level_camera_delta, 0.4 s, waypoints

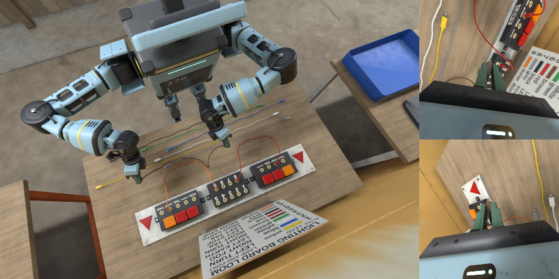R -307 858 112, -3 85 -52, -14 51 85, 11. L 75 855 272, 39 85 -35, 50 -52 -69, 11. Base. Camera 1885, 0 95 32, 100 0 0

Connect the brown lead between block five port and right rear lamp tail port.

R559495476497510452489 L460495413464491532489 B500500500
